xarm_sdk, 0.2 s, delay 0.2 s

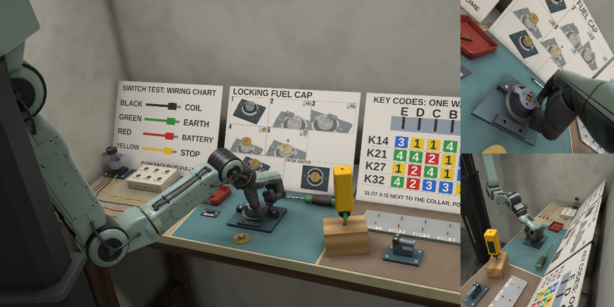R 477 -388 27, 0 -18 -98, 92 -39 7, 2, tips 22 40 129, 24 69 131, 8 53 82, -13 50 73. Camera -899 -640 949, 86 21 -46, 15 -98 -16
arm.set_servo_cartesian([476.7, -387.5, 27.0, 175.8, 9.2, 66.5])
arm.set_gripper_position(14)
arm.move_thumb(22.3, 40.1, 128.8)
arm.move_index(24.3, 69.2, 130.7)
arm.move_middle(8.1, 52.9, 81.6)
arm.move_ring(-13.4, 50.2, 72.6)

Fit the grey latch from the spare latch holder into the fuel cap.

arm.set_servo_cartesian([476.7, -387.6, 27.1, 175.8, 9.2, 66.5])
arm.set_gripper_position(20)
arm.move_thumb(22.3, 39.1, 128.8)
arm.move_index(24.3, 70.5, 130.8)
arm.move_middle(8.1, 52.9, 81.8)
arm.move_ring(-13.4, 50.2, 72.7)
